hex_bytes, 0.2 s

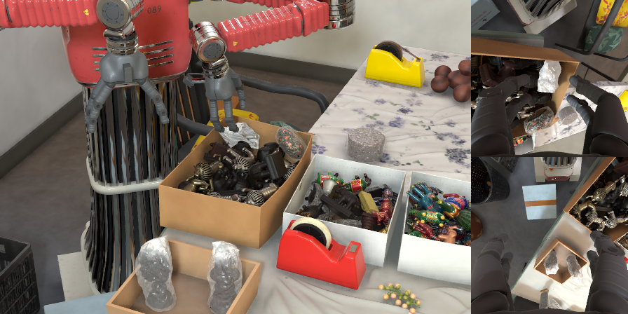R -207 741 1405, 0 100 0, 96 0 29, 126, tips 18 -74 147, 18 74 147, -18 74 147, -18 -74 147. L 7 897 1720, 25 93 27, 22 -32 92, 62, tips 18 39 147, 18 -39 147, -18 -39 147, -18 39 147. Camera 1042, 1 51 86, 100 -2 0

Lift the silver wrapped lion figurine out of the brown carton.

8008008008008008000008008008008008008008008008008008008008087E89137887D081A9218007DB8008008208008008208008007E1800
